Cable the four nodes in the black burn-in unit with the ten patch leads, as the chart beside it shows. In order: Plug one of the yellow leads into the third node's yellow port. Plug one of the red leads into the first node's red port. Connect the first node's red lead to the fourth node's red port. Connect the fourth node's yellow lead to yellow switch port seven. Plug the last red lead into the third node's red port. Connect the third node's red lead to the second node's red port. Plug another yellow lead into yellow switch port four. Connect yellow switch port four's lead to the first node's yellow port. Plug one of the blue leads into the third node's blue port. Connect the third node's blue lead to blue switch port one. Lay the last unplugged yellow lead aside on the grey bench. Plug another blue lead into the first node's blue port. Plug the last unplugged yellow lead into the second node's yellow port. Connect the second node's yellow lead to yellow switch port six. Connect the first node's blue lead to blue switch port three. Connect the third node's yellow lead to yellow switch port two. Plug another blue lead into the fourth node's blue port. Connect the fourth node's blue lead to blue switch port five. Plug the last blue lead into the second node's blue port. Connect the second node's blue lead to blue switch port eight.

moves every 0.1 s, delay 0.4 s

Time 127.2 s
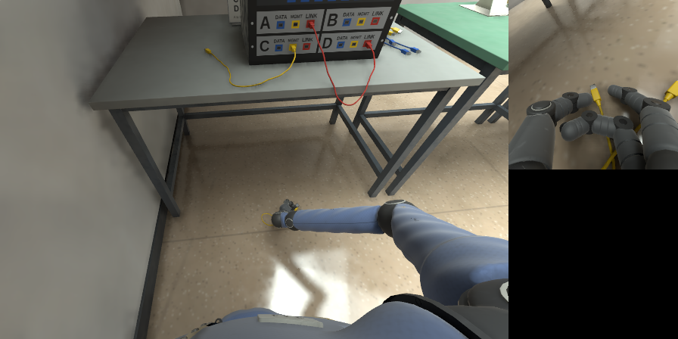C550 R558786414545564562557533425000t500487668i515534678m485475619e609651326 E493549

Ri500503502
Ri500503503
hold
R500500501i500504503
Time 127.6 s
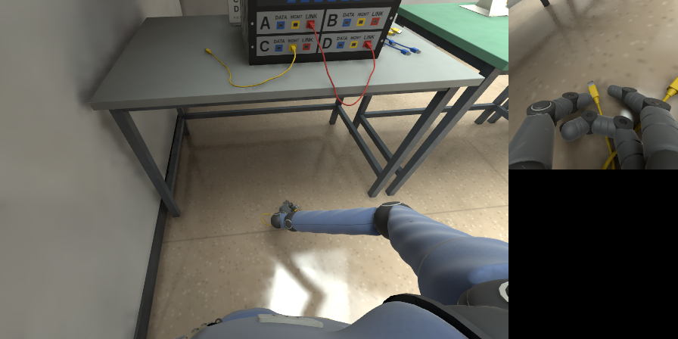C549 R558789414546565561556532424000t500487668i515533677m485475619e607653326 E493549

R501499501i500506503
R501499501i500507502
Ri500507501
Ri500508500
Ri500508499
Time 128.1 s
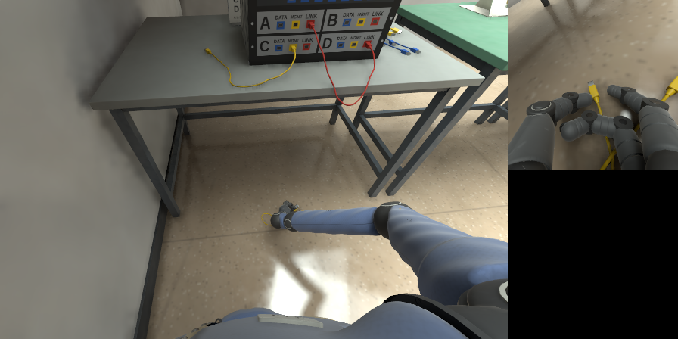C549 R558788413546565561556532424000t500487668i515533678m485475619e606653326 E493549

Rt500512498i500506499
Rt500516495i500489500
Rt500513496i500490502
Rt500513492i500491502
